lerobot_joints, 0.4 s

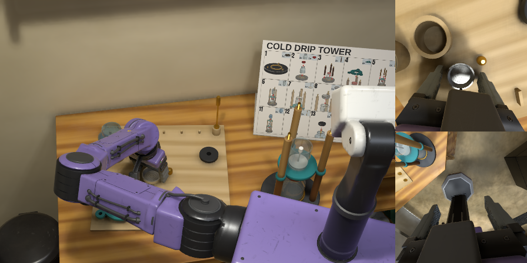R joints 146 42 68 122 101 104 -142, 342 -109 409, 0 0 -100, 0 -100 0, 94. L joints 69 84 81 93 -79 -57 14, 459 497 34, 20 -4 -98, -21 -98 0, 74. Torso joints 815. Base. Camera -529 100 1377, 65 17 -74, 28 -96 2
{"right_j1.pos": 146.0, "right_j2.pos": 41.6, "right_j3.pos": 68.5, "right_j4.pos": 121.9, "right_j5.pos": 100.9, "right_j6.pos": 104.1, "right_j7.pos": -141.9, "right_grip.pos": 100, "left_j1.pos": 69.4, "left_j2.pos": 83.5, "left_j3.pos": 80.8, "left_j4.pos": 93.1, "left_j5.pos": -79.1, "left_j6.pos": -56.9, "left_j7.pos": 13.7, "left_grip.pos": 78, "t1.pos": 815.3, "forward.pos": 0.0, "left.pos": 0.0, "turn_left.pos": 0.0}

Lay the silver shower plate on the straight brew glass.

{"right_j1.pos": 146.0, "right_j2.pos": 41.6, "right_j3.pos": 68.5, "right_j4.pos": 121.9, "right_j5.pos": 100.9, "right_j6.pos": 104.1, "right_j7.pos": -141.9, "right_grip.pos": 100, "left_j1.pos": 69.2, "left_j2.pos": 83.2, "left_j3.pos": 80.5, "left_j4.pos": 92.6, "left_j5.pos": -79.0, "left_j6.pos": -56.2, "left_j7.pos": 13.2, "left_grip.pos": 58, "t1.pos": 815.3, "forward.pos": 0.0, "left.pos": 0.0, "turn_left.pos": 0.0}
